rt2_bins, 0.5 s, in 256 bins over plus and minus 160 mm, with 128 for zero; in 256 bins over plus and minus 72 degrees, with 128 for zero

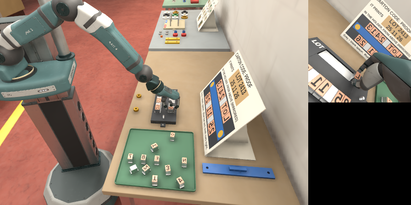R 190 641 46, -4 1 -100, 27 96 0, 11, tips 15 28 124, 15 64 125, 6 44 71. Base. Camera 885 461 671, -77 11 -63, 18 98 -5

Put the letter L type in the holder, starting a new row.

0 129 129 124 128 128 128 221 128 123 129 128 132 129 128 128 128 128 128 128
